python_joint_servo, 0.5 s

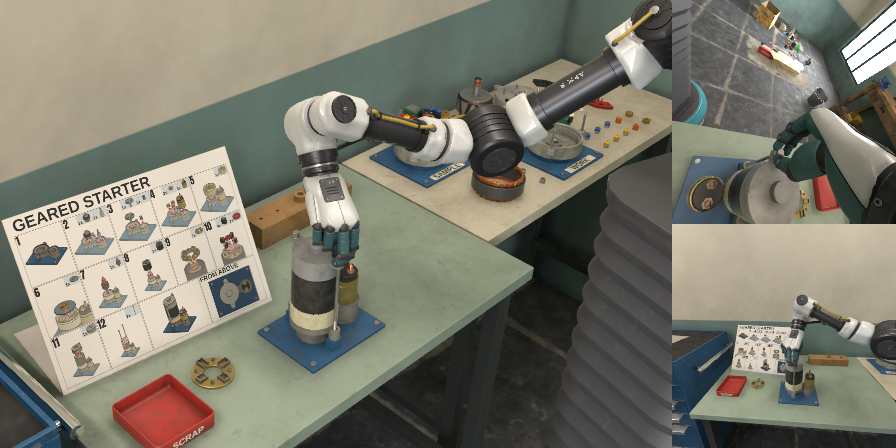R joints 41 23 71 58 -108 -76, 527 -308 206, 0 0 -100, 14 99 0, 3, tips 16 38 123, 24 55 125, 6 56 125, -10 43 56, -22 42 51. Torso joints 449. Base. Camera 1203 754 1107, -44 -70 -56, -86 50 5
arm.servo_j([0.708, 0.403, 1.234, 1.014, -1.879, -1.335])
arm.gripper.move(0.003)
arm.move_thumb(0.016, 0.038, 0.123)
arm.move_index(0.024, 0.055, 0.125)
arm.move_middle(0.006, 0.056, 0.125)
arm.move_ring(-0.010, 0.043, 0.056)
arm.move_little(-0.022, 0.042, 0.051)
torso.move(0.449)
base.move(0.000, 0.000, 0.000)

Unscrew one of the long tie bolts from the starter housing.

arm.servo_j([0.619, 0.431, 1.369, 1.024, -1.768, -1.116])
arm.gripper.move(0.012)
arm.move_thumb(0.016, 0.033, 0.124)
arm.move_index(0.024, 0.060, 0.126)
arm.move_middle(0.006, 0.061, 0.125)
arm.move_ring(-0.010, 0.042, 0.056)
arm.move_little(-0.021, 0.042, 0.051)
